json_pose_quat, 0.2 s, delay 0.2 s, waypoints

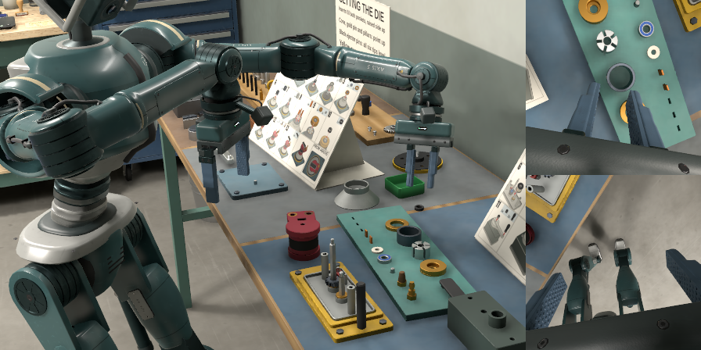R 392 -139 263, 0 0 -100, 0 -100 0, 110. L 636 222 139, 1 -35 -94, -100 -4 0, 30. Base. Camera 1013 -1317 832, -39 83 -39, 91 40 -6
{"right": {"position": [0.392, -0.139, 0.263], "rotation": [0.001, -1.000, 0.000, 0.000], "gripper": 0.110}, "left": {"position": [0.636, 0.222, 0.139], "rotation": [0.124, 0.708, -0.683, 0.128], "gripper": 0.030}, "base": [0.000, 0.000, 0.000]}

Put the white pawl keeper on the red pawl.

{"left": {"position": [0.624, 0.371, 0.139], "rotation": [0.083, 0.793, -0.593, 0.113]}}
